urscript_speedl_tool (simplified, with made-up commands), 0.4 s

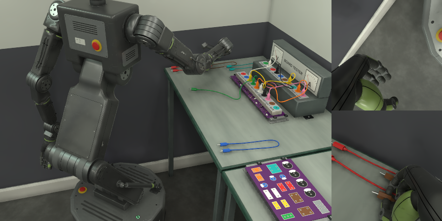R 198 871 1703, -27 96 -8, -26 0 97, 0, tips 18 35 106, 19 56 107, 7 44 64, -10 42 57, -22 41 51. L -618 1230 1327, -7 65 -75, 30 -71 -64, 36, tips 15 -21 124, 21 -72 126, 4 -73 125, -12 -73 122, -27 -75 109. Base. Camera 1668, 0 55 83, 100 1 0

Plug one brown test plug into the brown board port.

right: speedl(in_tool([0.033, -0.027, -0.111, 0.07, -0.17, 0.12]), a=5)
right: rq_move(255)
right: set_thumb([-0.005, -0.026, 0.016])
right: set_index([-0.005, 0.021, 0.016])
right: set_middle([0.000, 0.002, -0.002])
right: set_ring([-0.001, 0.003, -0.002])
right: set_little([0.000, 0.000, 0.000])
left: speedl(in_tool([0.001, 0.000, -0.001, 0.00, 0.00, 0.00]), a=5)
left: rq_move(158)
left: set_thumb([0.000, 0.000, 0.000])
left: set_index([0.000, 0.000, 0.000])
left: set_middle([0.000, 0.000, 0.000])
left: set_ring([0.000, 0.000, 0.000])
left: set_little([0.000, 0.000, 0.000])
set_base([0.000, 0.000, 0.000])
